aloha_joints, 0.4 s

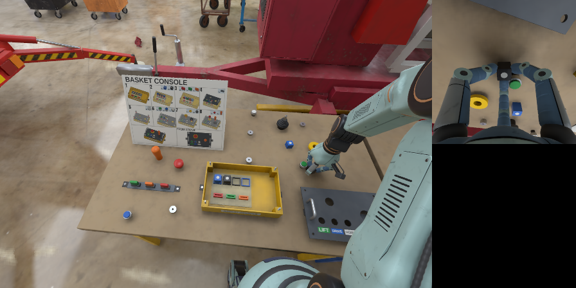R joints 18 35 113 3 27 -97, 426 -144 29, 0 0 -100, 25 97 0, 25, tips 0 -21 146, 18 11 146, -16 9 146. Torso joints 309. Base. Camera 41 217 701, 57 5 -82, 10 -100 0
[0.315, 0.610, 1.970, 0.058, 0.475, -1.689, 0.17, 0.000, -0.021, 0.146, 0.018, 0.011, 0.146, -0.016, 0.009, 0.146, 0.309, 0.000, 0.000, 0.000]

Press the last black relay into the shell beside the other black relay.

[0.314, 0.588, 1.975, 0.056, 0.492, -1.676, 0.06, 0.000, 0.001, 0.135, -0.009, -0.005, 0.128, 0.009, -0.005, 0.129, 0.310, 0.000, 0.000, 0.000]
